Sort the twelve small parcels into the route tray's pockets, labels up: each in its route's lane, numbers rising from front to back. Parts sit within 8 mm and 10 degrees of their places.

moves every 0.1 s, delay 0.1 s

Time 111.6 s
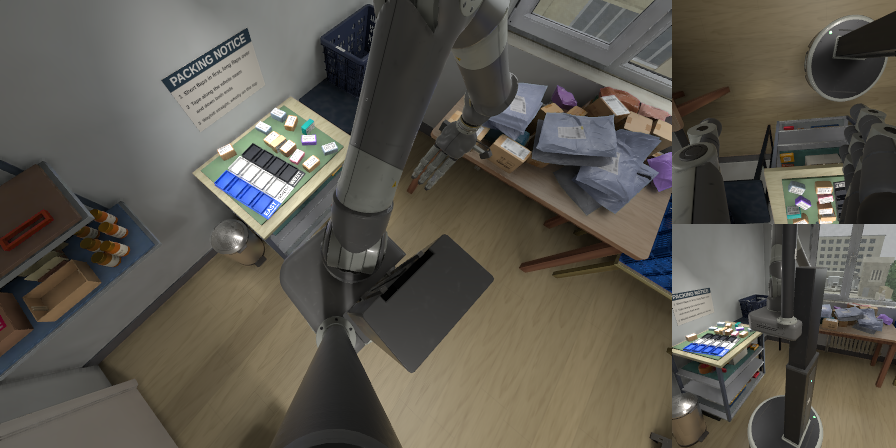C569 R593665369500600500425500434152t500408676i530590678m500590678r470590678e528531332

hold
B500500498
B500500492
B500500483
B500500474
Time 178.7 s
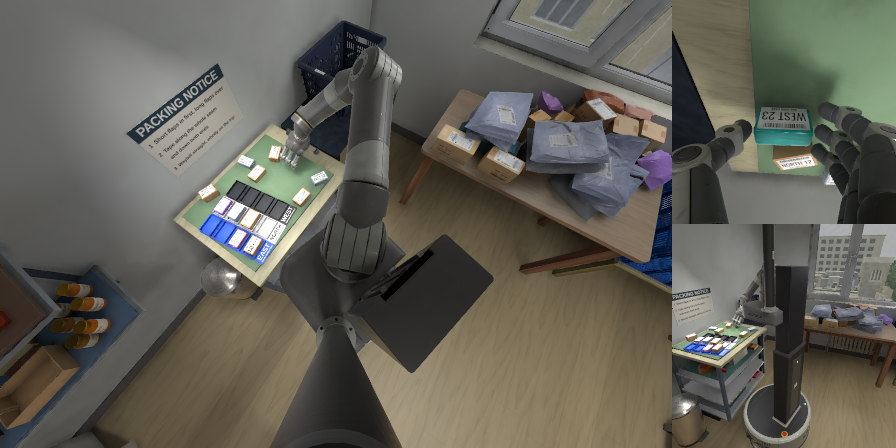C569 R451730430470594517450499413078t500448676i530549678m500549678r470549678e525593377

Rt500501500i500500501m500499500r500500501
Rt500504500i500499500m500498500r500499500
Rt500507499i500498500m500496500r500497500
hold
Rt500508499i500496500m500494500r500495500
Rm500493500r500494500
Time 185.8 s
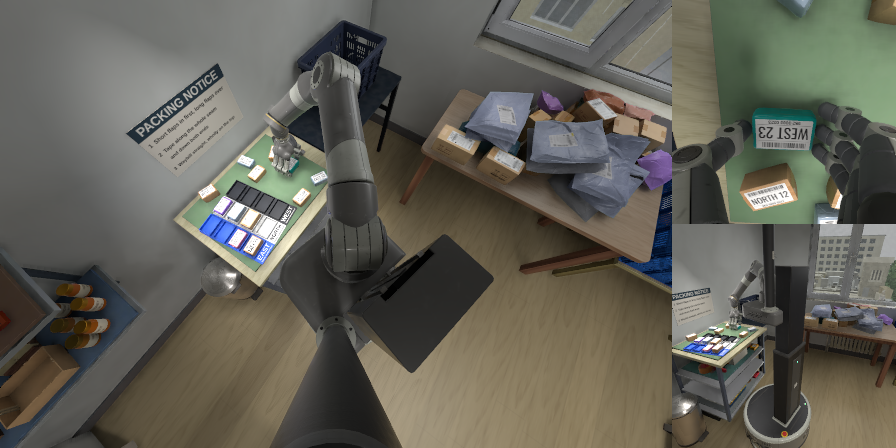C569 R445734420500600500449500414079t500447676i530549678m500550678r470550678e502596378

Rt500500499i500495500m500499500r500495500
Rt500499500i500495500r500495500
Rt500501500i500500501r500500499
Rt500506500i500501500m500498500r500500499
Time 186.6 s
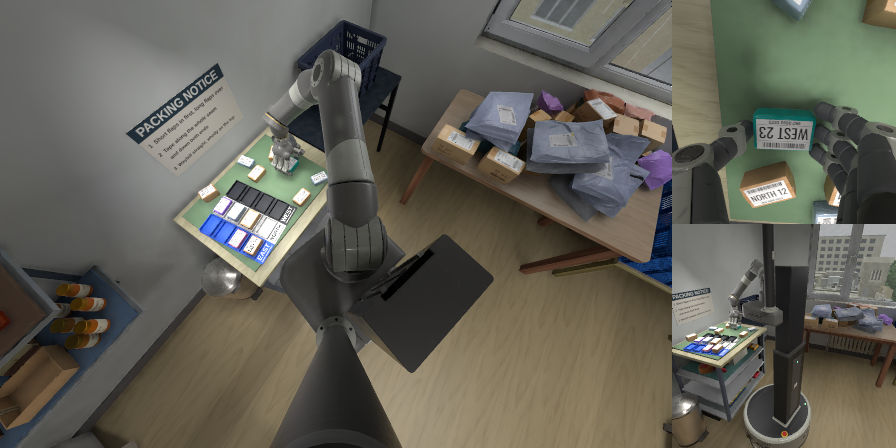C569 R445732419500600500449500414073t500451676i530545678m500547678r470546678e502594377

R493480463500498500500
R491486454500498500500t500505500m500497500
R491492450500498500500e492477491
R491497449
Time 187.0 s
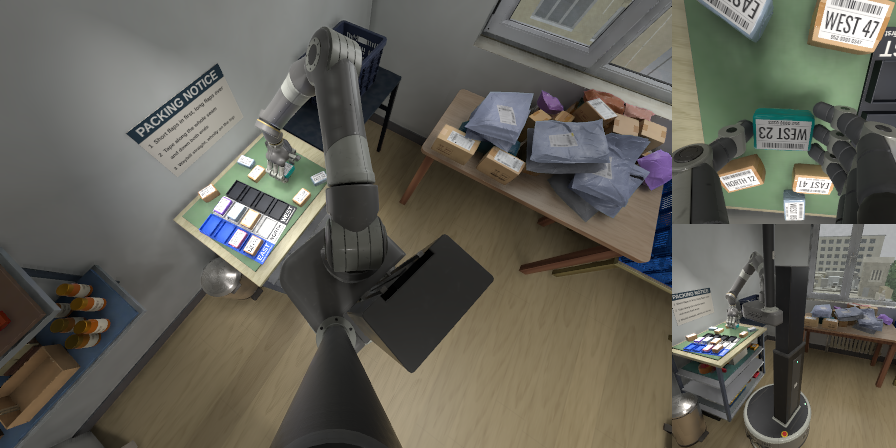C569 R442724402500600501451500413072t500451676i530544678m500546678r470545678e501581374

R491499450499498499500
R491499450
R491500449499498500500
R491500451
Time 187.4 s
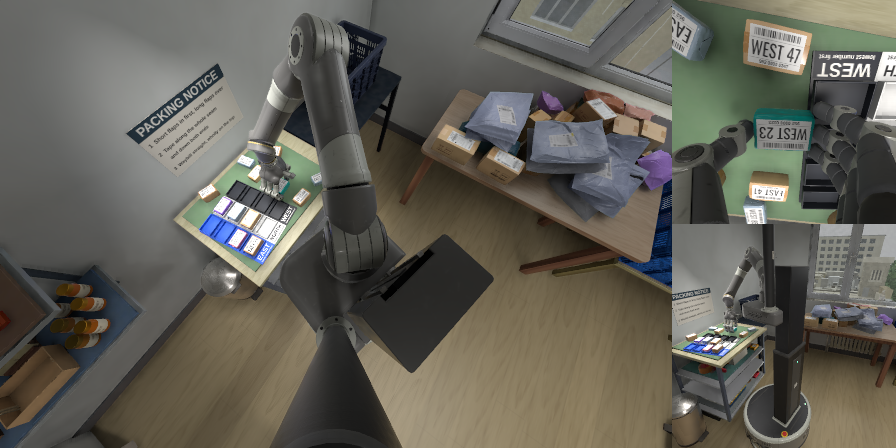C569 R438724380500600500454501411071t500451676i530544678m500546678r470545678e494573369

R492500454500498500500e479490489
R493500463e482493491
R495500472499499500500
R498500485
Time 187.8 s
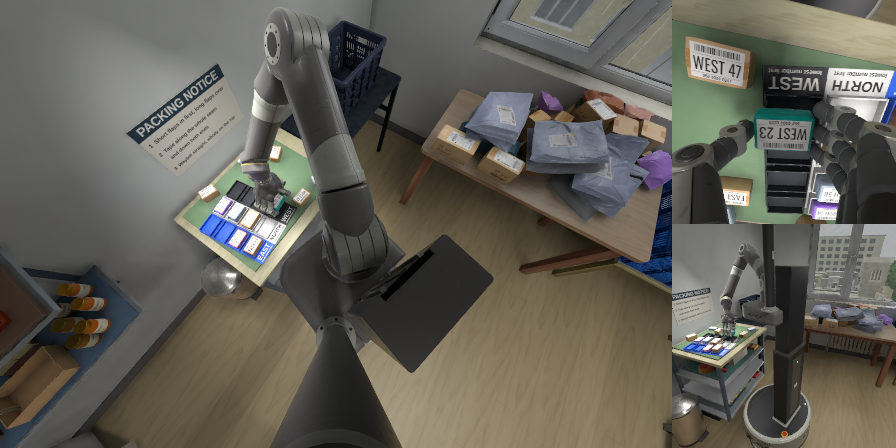C569 R435724360500600500456500410071t500451676i530544678m500546678r470545678e483568363

R500500495
hold
hold
R500507500500499499500
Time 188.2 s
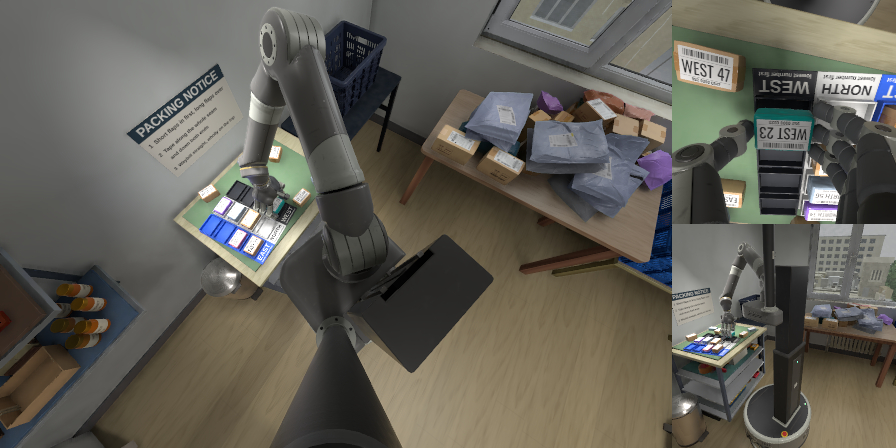C569 R434724359500600500456500410071t500451676i530544678m500546678r470545678e482568363

R500514501
R500517501499500499500
R500515500
R500511500
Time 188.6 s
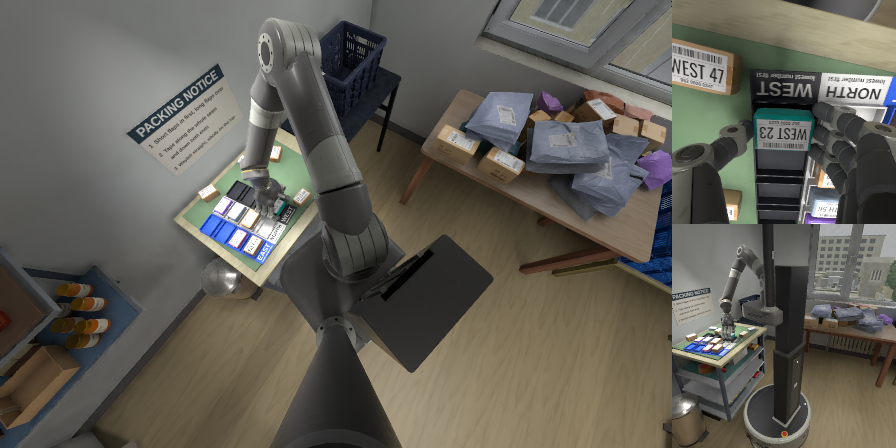C569 R435731359502600499457500410071t500451676i530544678m500546678r470545678e479574365

R500508500
hold
hold
R500500500500500500500
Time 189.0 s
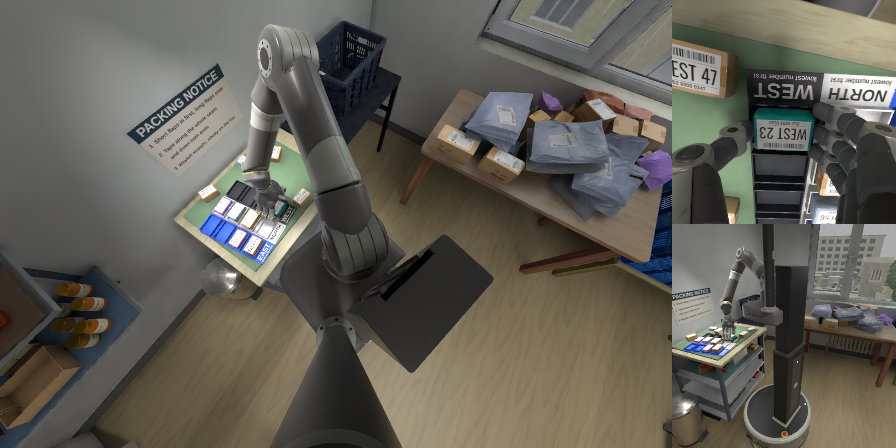C569 R434732359501600499457499410071t500451676i530543677m500546678r470544678e478575365

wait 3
Ri500498500m500497500r500497500
Rt500502500i500499500m500499500r500499500
Rt500499500i500501500m500501500r500501500
Rt500498500i500502500m500502500r500502500
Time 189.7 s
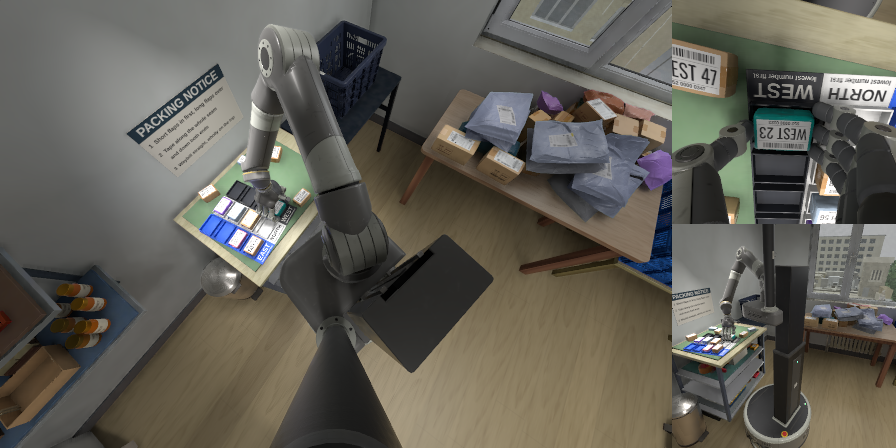C569 R434732359501600498457499410071t500451676i530543678m500546678r470545678e479575365

Rt500497500i500504500m500504500r500504500
Rt500496500i500505500m500505500r500505500
Rt500495500i500507500m500505500r500506500
Rt500497500
hold
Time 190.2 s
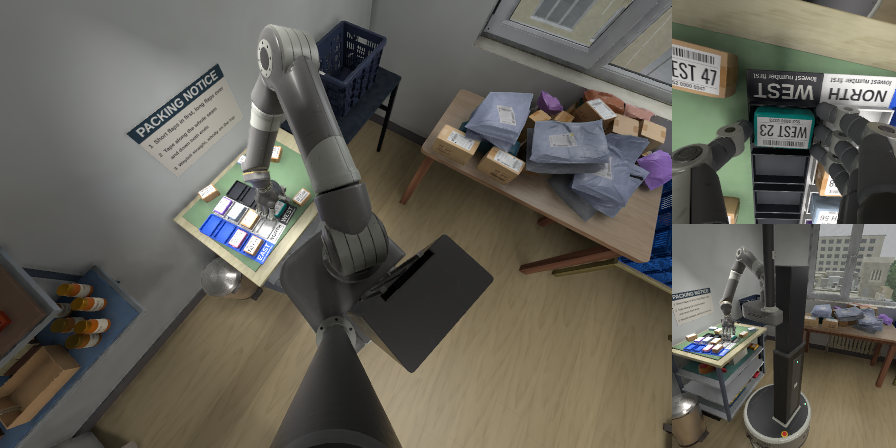C569 R434732359501600499457499410080t500447676i530548678m500550678r470549678e478575365

hold
hold
R500494500501500500500
R500487500
R500482500
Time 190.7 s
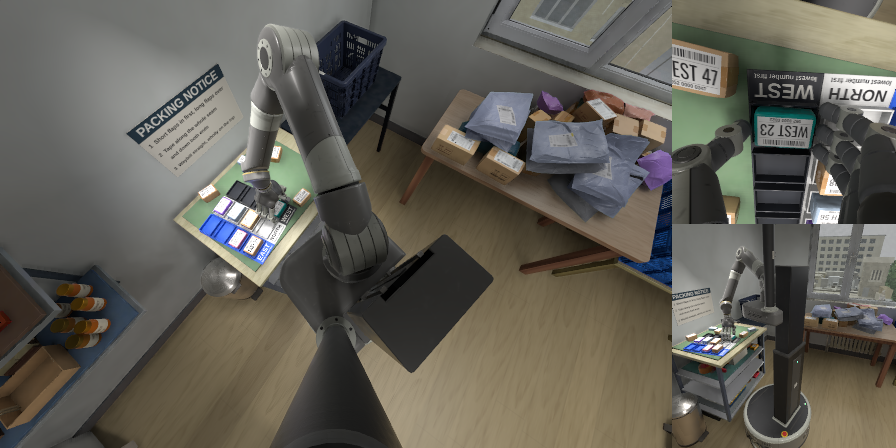C569 R434730359501600499457500410082t500446676i530552678m500552678r470552678e479573364

R501482500
R501488500
R500496500
hold
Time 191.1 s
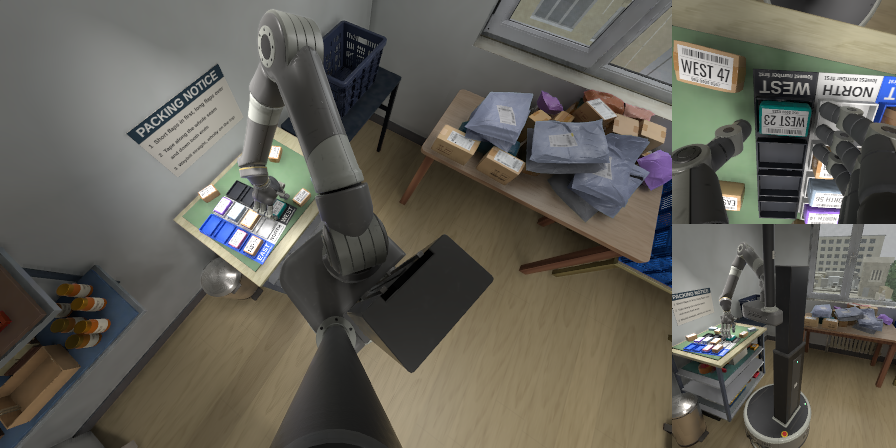C569 R435724359501600500457500410082t500446676i530552678m500552678r470552678e481569363

hold
R493500511t500503500i500497500m500497500r500497500
R485499522t500511500i500489500m500489500r500489500
R478500533501499501500t500503500i500498500m500499500r500499500
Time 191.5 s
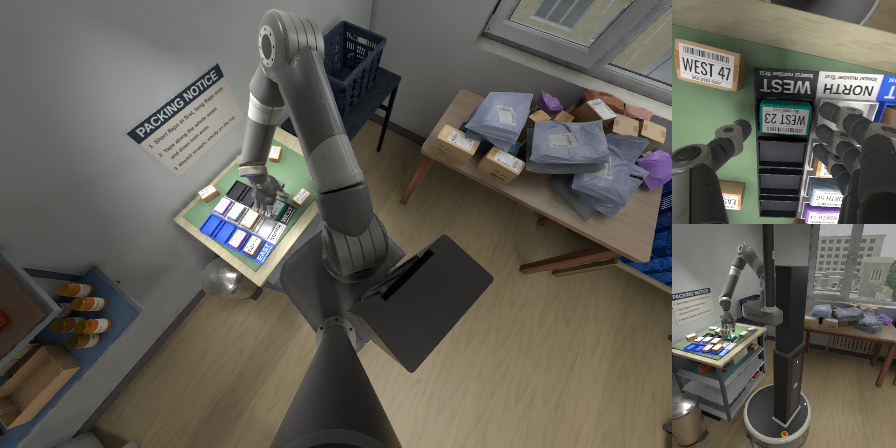C569 R433724361501600500457500410082t500446676i530551678m500552678r470551678e481569364

R473501540t500505500i500498500m500498500r500498500
R471500543501500501500t500505500i500495500m500495500r500495500e501523511
R470500544501500501500t500505500i500495500m500495500r500495500
R470500545501499501500t500505500i500495500m500495500r500495500
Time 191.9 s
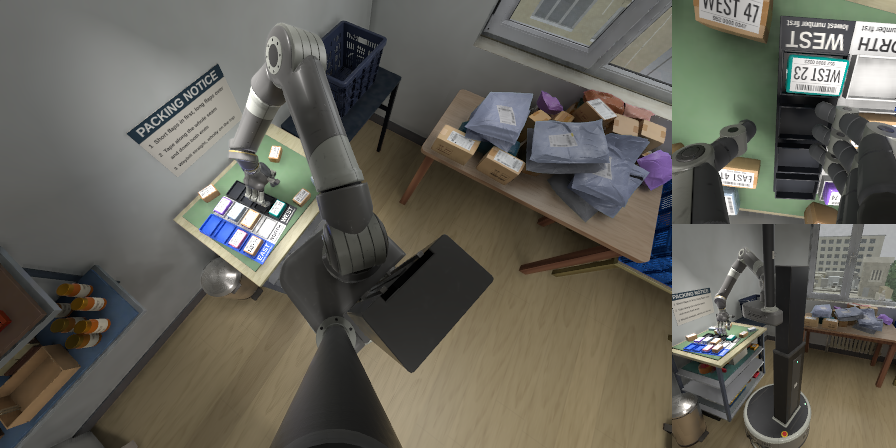C569 R422724377500600500457501410070t500453676i530545678m500546678r470546678e482577368

R469500544502499502500t500502500i500499500m500499500r500499500
R469500544t500505499i500498500m500497500r500498500
R469500545502499501500t500502500i500499500m500499500r500499500
R469500545502499501500t500504499i500498500m500497499r500498500
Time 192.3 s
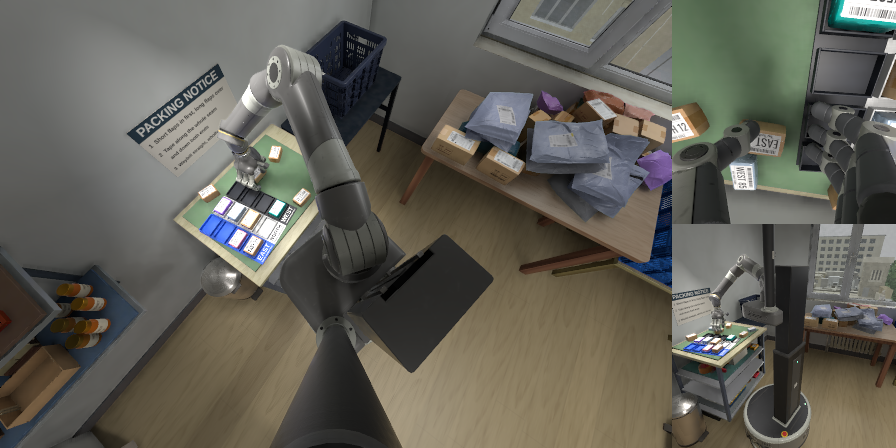C569 R406724399499600502458501409060t500458676i530541678m500541678r470542678e476593370

R470501544502500502500t500499500i500499500m500499500
R473502539e481537497
R477504535502499501500
R480507530
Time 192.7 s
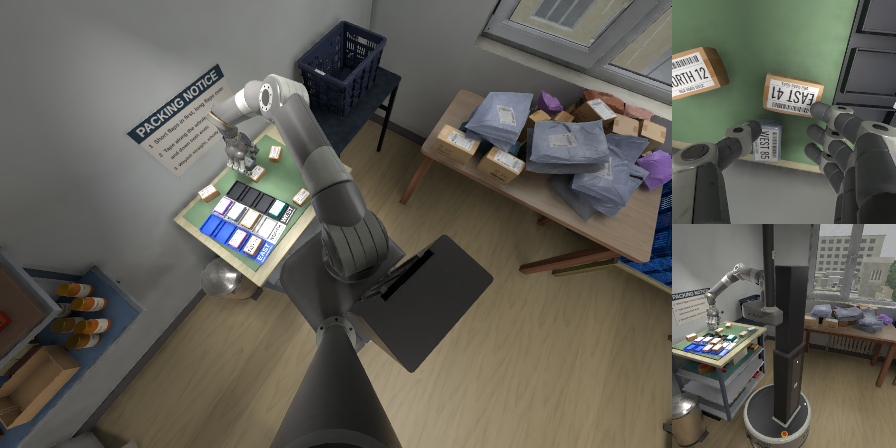C569 R395725415498600502459501409058t500459675i530540678m500540678r470540678e469605369

R483511523502500501500
R489511516
hold
hold
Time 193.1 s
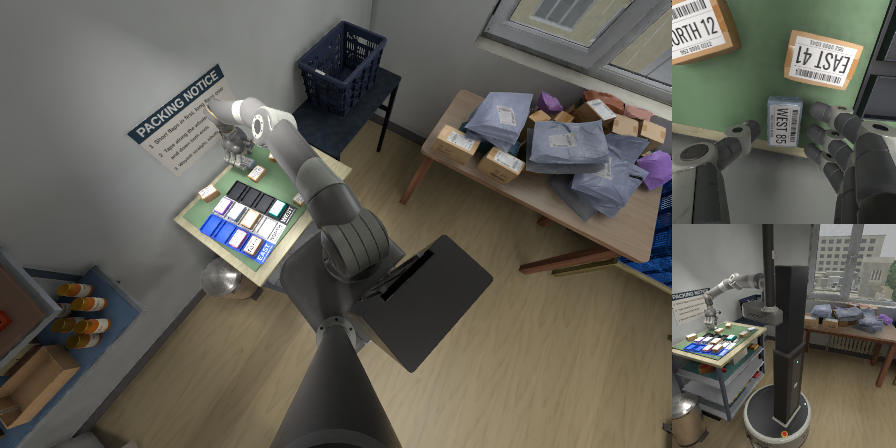C569 R388729426497600503459502409059t500458676i530540678m500540678r470540678e460622364

R500499501
hold
hold
R498509499
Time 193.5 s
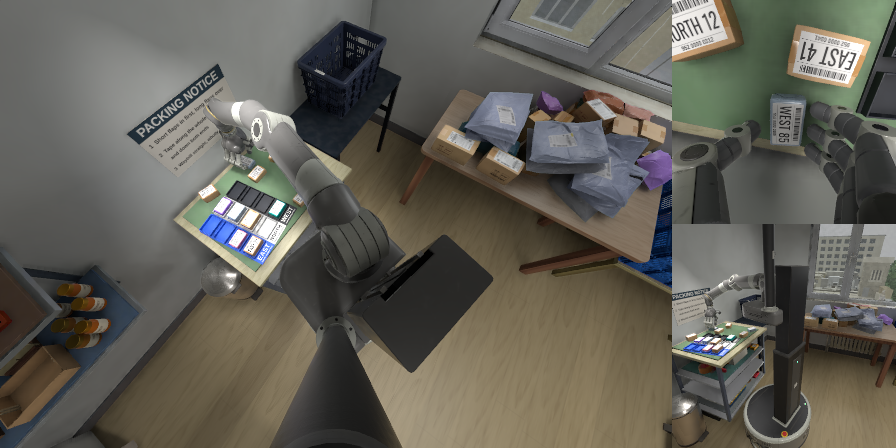C569 R388729426497600504459502409059t500458676i530540678m500540678r470540678e459622364

R497517498501500501500
R497518498
R499511500
R500506499
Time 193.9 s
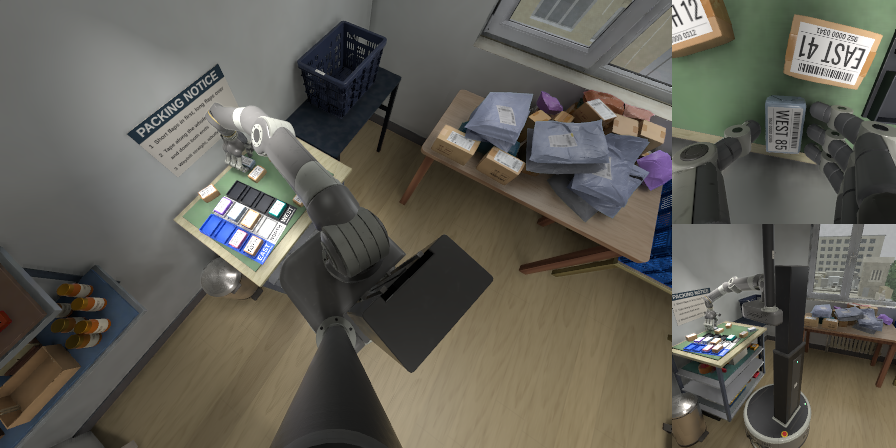C569 R387735426496600505459503409059t500458676i530540678m500540678r470540678e458627362

R500501500
hold
hold
Rt500504500i500495500m500495500r500495500
hold
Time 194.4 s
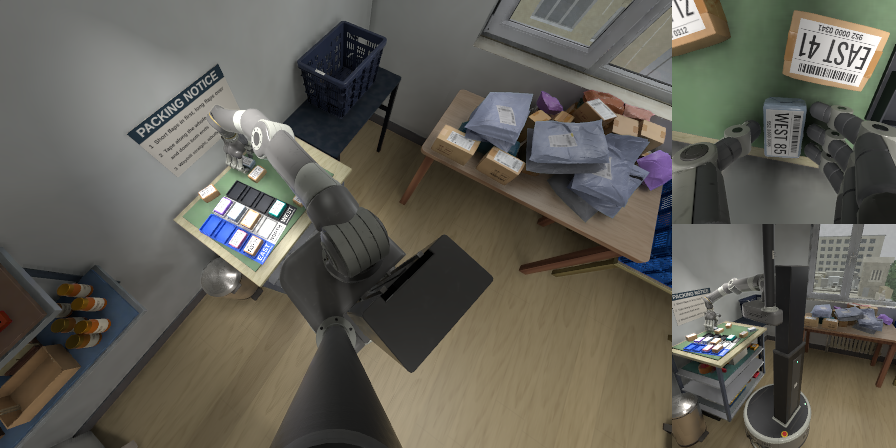C569 R387736426496600505459503409059t500458676i530540678m500540678r470540678e457628362

Rt500505500m500495500r500495500
Rt500505500i500495500m500495500r500495500
Rt500505500m500495500r500495500
Rt500499500i500495500m500499500r500495500
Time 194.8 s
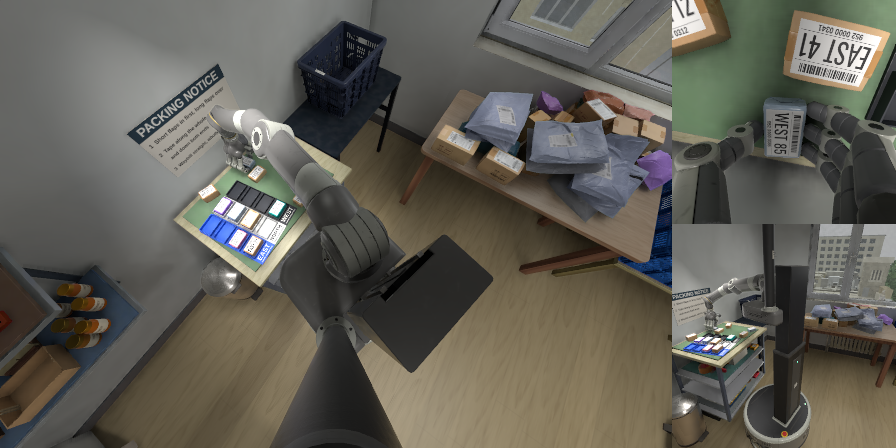C569 R387736426496600505459503409049t500462676i530535678m500535678r470535678e457628362

Rt500502500i500499500m500499500r500499500
Rt500505499m500498500
R500494499500501500500t500506499
R499482496499505500500t500506499i500498499m500497499r500498499
R498474489499513500500m500496499r500497499
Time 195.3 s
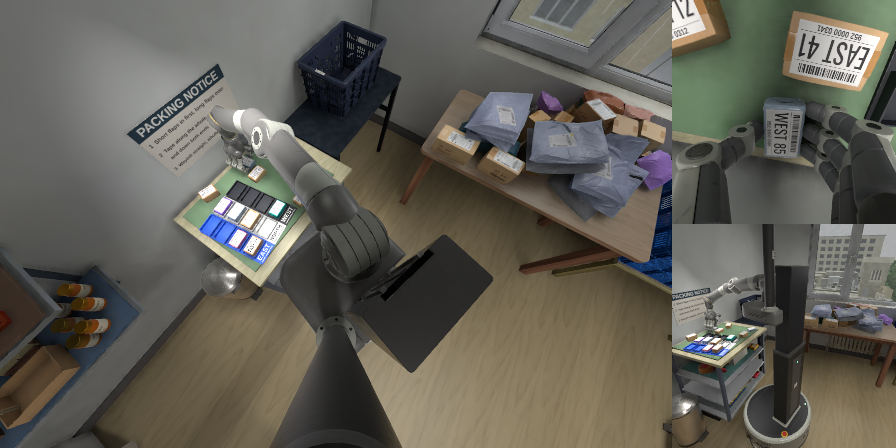C569 R387736425496600505459503409046t500464676i530534678m500533679r470533678e458627362

R497474478499524500500
R496480471498532500500i500498500
R496487468497536500500e497467496
R496493467497538500500
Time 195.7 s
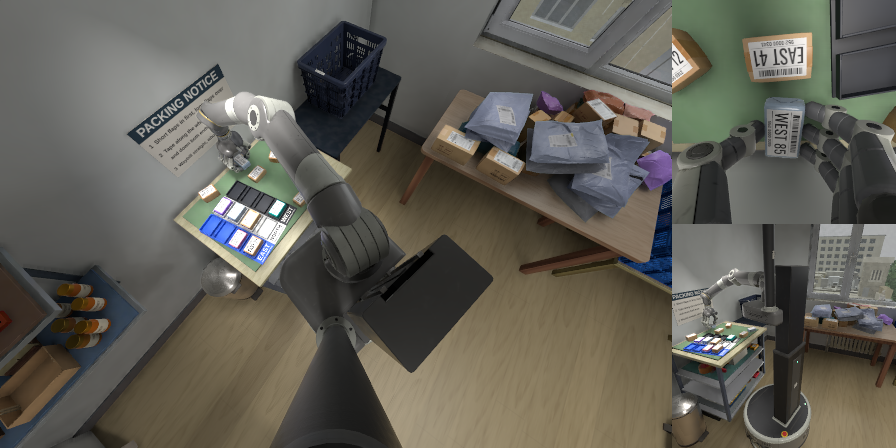C569 R385725417497600505431501427045t500465676i530533678m500532678r470533678e460610365

R495496467498538500500
R495499467498538500500
R495500467498538499500
R495501468498537499500
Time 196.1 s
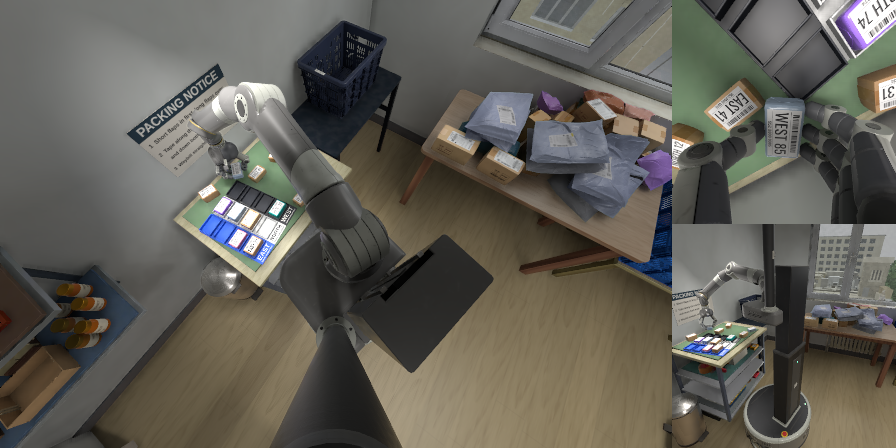C569 R384723403499600503403499477044t500465676i530533678m500532678r470532678e457599361

R495501469499536499500
R497502472499532499500
R497504478499524500500
R499505486499516500500e496499497
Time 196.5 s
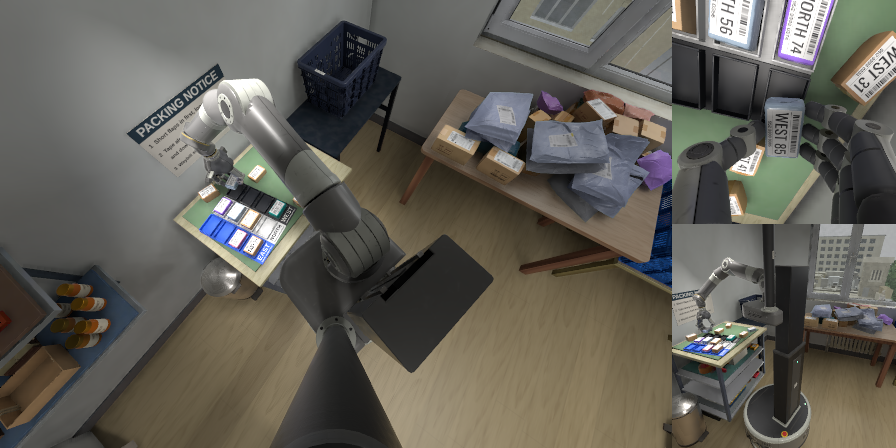C569 R382724388501600501406501534044t500465676i530533678m500532678r470532678e451593355

R499502494500507500500e499500499
hold
hold
hold
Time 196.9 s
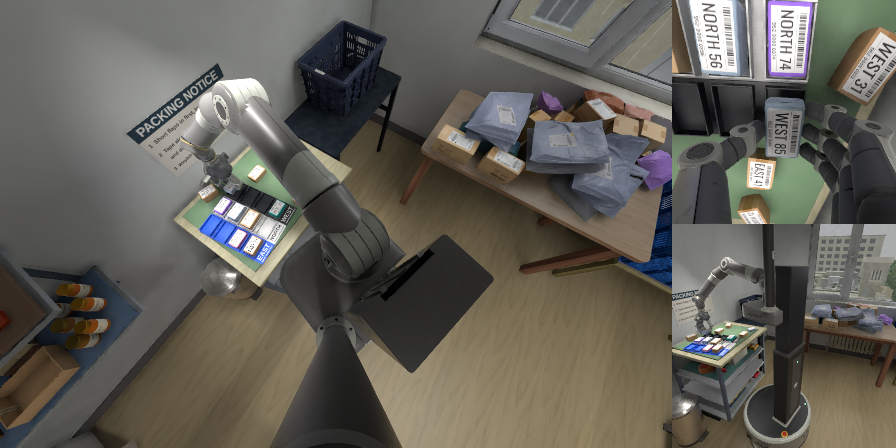C569 R381725385502600501410501544044t500465676i530533678m500532678r470532678e450593355

R500506500
R500512500
R500515500
R500513501
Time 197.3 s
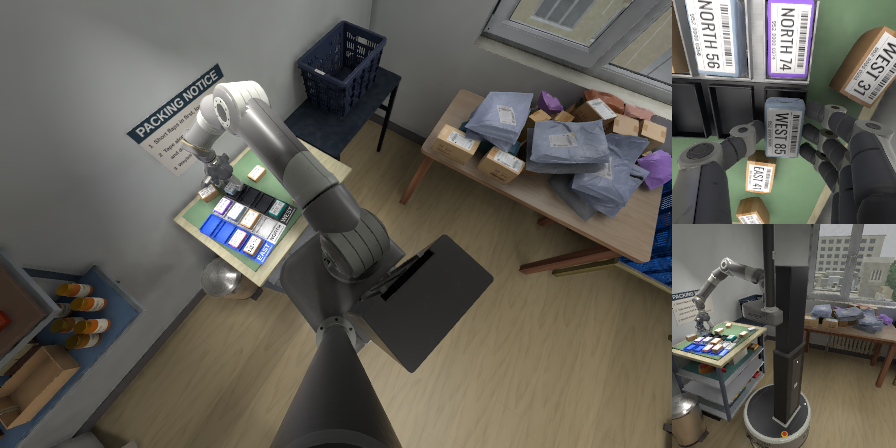C569 R381728385502600501410501544044t500465676i530533678m500532678r470532678e450596355

R500510500
R500507500
R500503500
hold
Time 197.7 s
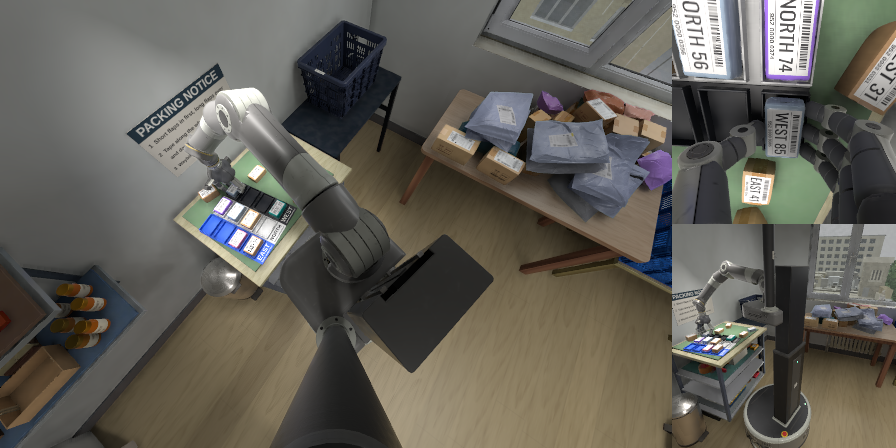C569 R381732385502600501410501544044t500465676i530532678m500532678r470532678e449599355

hold
Rm500498500r500498500
Rt500501500i500499500m500499500r500499500
Rt500499500i500501500m500501500r500501500
Rt500498500i500502500m500502500r500503500
Rt500496500i500504500m500504500r500504500
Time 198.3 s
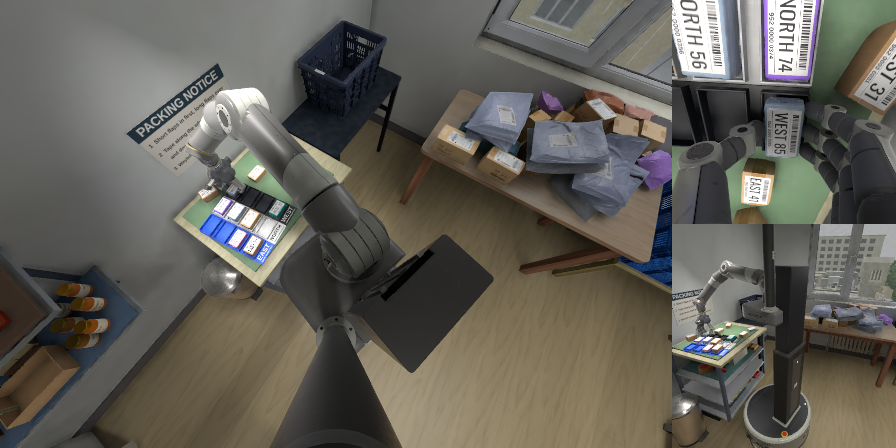C569 R381732385501600501410501543045t500464676i530533678m500533678r470533678e449599355

Ri500504500m500504500r500504500
hold
Ri500502500m500503500
Rt500499500r500501500
Ri500501500m500501500
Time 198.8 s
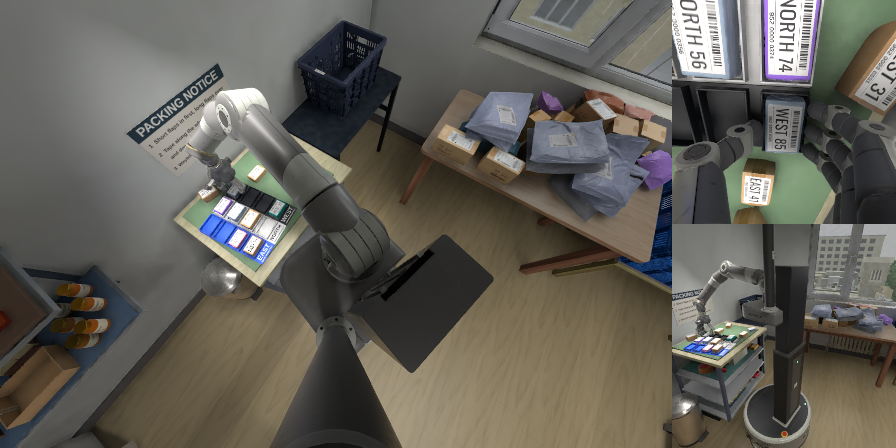C569 R381732385502600501410501543054t500460676i530537678m500538678r470537678e449599355

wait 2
R507490499500501500500t500497500i500503500m500502500r500503500
R516481498
R531479496500502500500r500502500
R545485494500503500500t500499500
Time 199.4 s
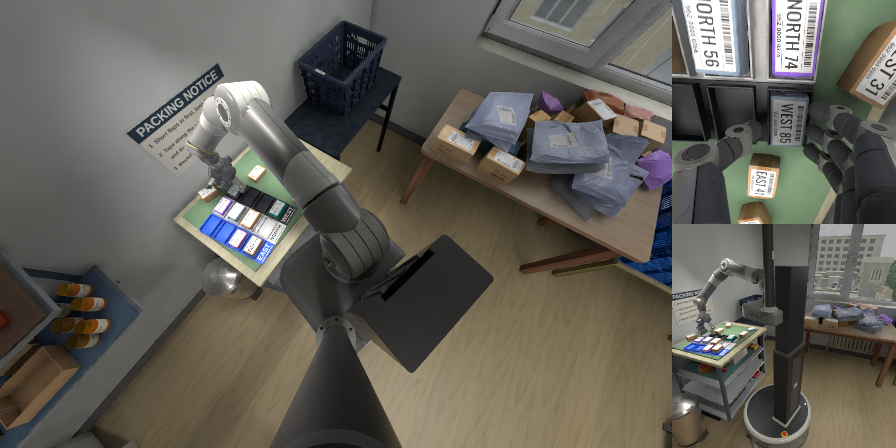C569 R385728385501600501410501544057t500459676i530539678m500539678r470539678e452593355

R552491493500503500500
R555496492499503500500e530471508
R555498491499504500500
R555499492499504500500
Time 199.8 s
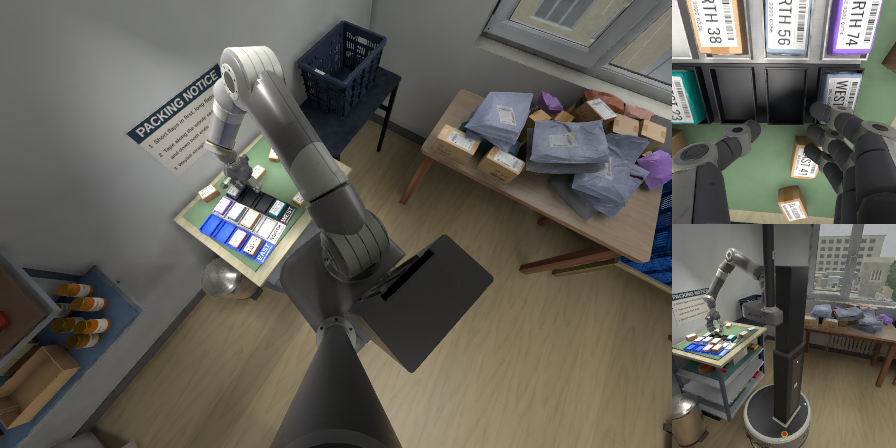C569 R409724382501600501413500549058t500458676i530540678m500540678r470540678e466574358

R554500492499503500500
R554500492499503500500
R555500493499504499500
R555501493499504499500
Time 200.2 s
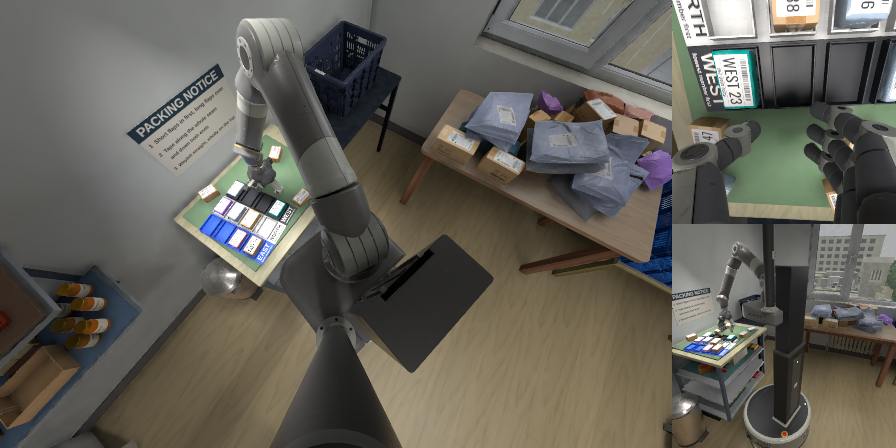C569 R433724378500600501415499553058t500458676i530540678m500540678r470540678e476566359

R553502492499503500500
R549502493500503500500
R540504494500503500500
R528505496
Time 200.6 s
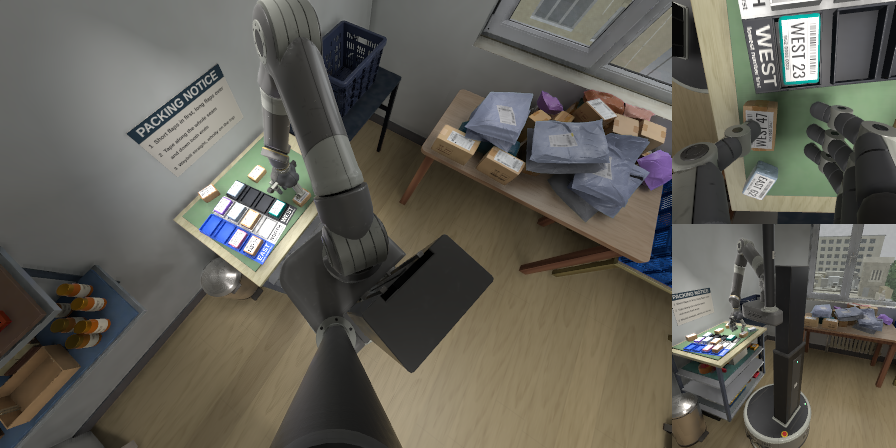C569 R456724375499600501418499558058t500458676i530540678m500540678r470540678e483561359

R515504498499501499500
hold
hold
hold
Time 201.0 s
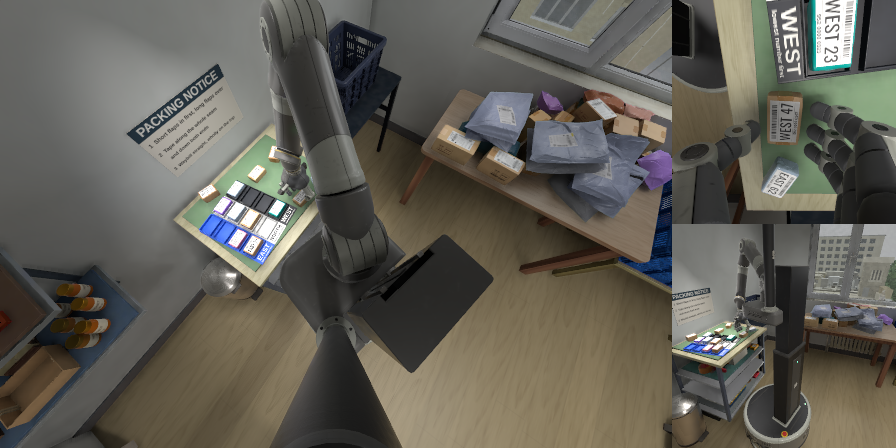C569 R461726374500600500419500559058t500458676i530540678m500540678r470540678e484561360

R500506500
R500512500
R500514500
R500513500501499500500
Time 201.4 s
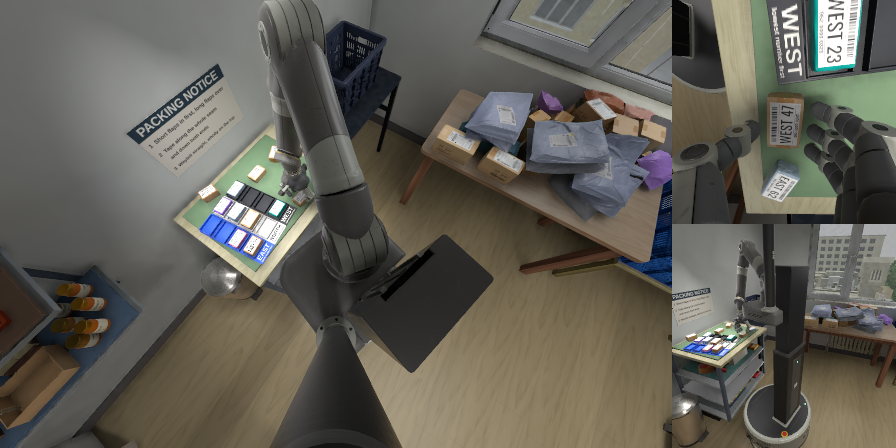C569 R461729374500600500419500559058t500458676i530540678m500540678r470540678e482565361

R500510501
R500506500
R500503500
hold
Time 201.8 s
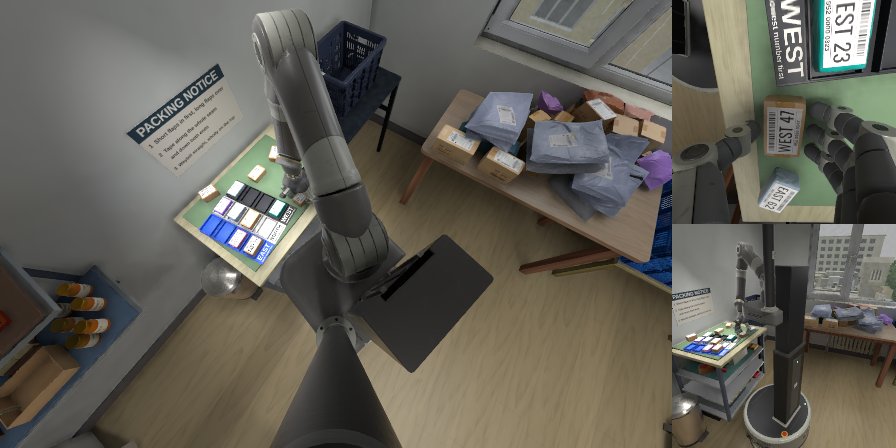C569 R461733375500600500419500558058t500458676i530540678m500540678r470540678e479567361

hold
Rt500504500i500496500m500496500r500496500
Rt500505500m500495500r500495500
Ri500495500m500495500
Rt500505500i500495500m500495500r500495500
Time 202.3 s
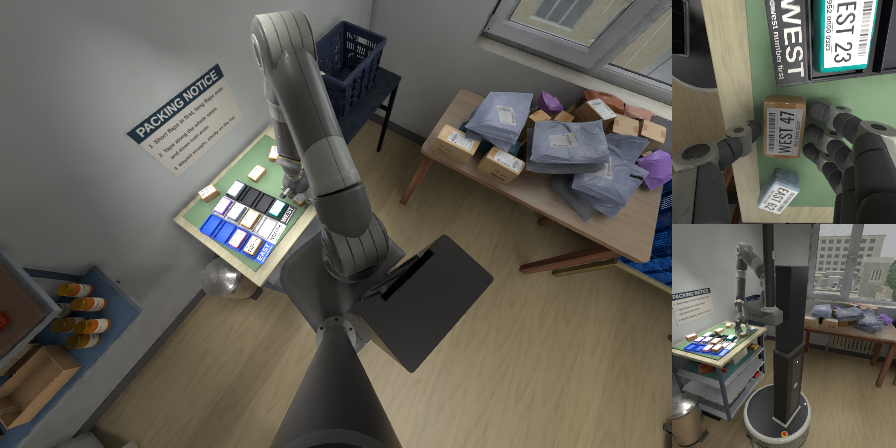C569 R461733375500600500419500558052t500461676i530537678m500536678r470536678e479567361

Rt500505500i500495500m500495500r500495500
Rt500499500i500496500m500499500r500495500
Rt500502500i500499500m500499500r500500499
Rt500506499m500498500r500499500
R500498500500501500500t500508498i500499499m500497499
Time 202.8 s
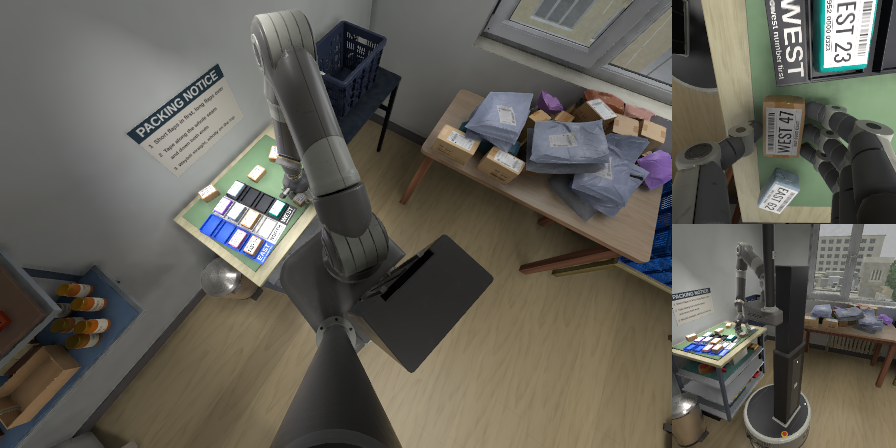C569 R461733375500600500419500558048t500462676i530534678m500534678r470533678e479567361

R498488500500503500500r500498500
R495477500500507500500t500507498i500496499m500495498r500496499
R487471500500518500500t500506499m500495499e510479490
R479471501500529500500
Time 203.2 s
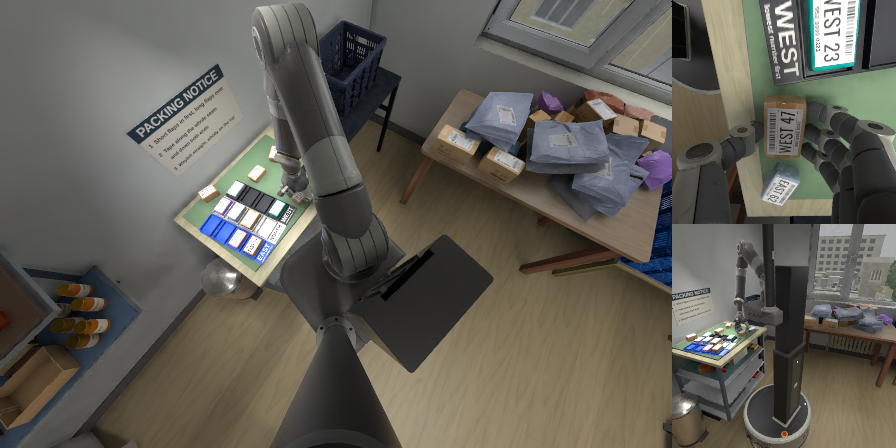C569 R460728375500600501422500563046t500464676i530534678m500534678r470534678e481563359

R474478501500534500500
R472485501499536500500
R473490501499537500500
R474493501500536500500
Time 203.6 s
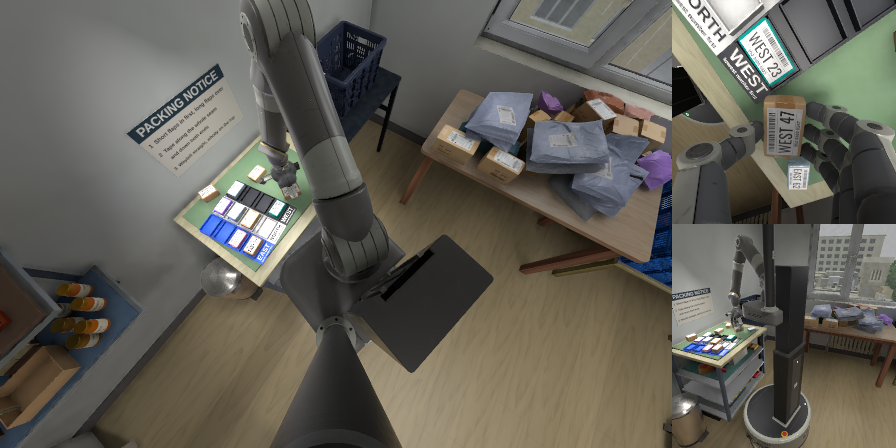C569 R450718375500600500461500592046t500464676i530534678m500533678r470533678e479557354

R473496500500536500500
R472497501500536501500
R474498501501536501500
R474499501501536500500
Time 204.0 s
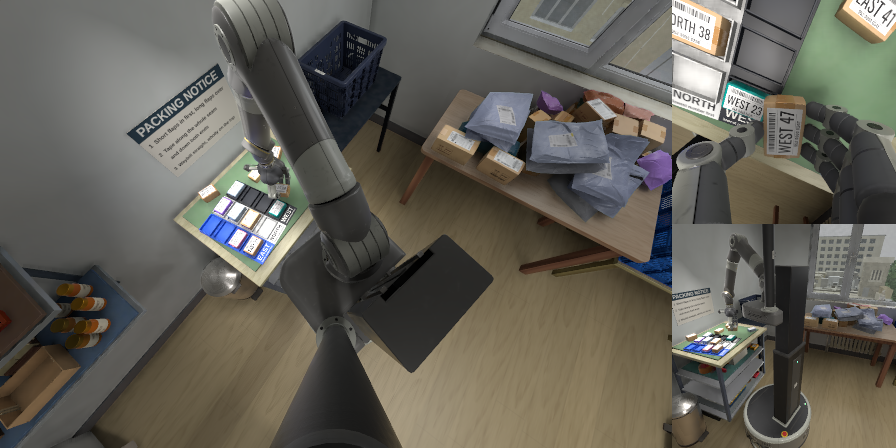C569 R436716375500600500524500597046t500464676i530534678m500533678r470533678e467557347

R473499501500536500500e478506489
R473500501500536500500e480507489
R474501501500536500500
R474501500500536500500
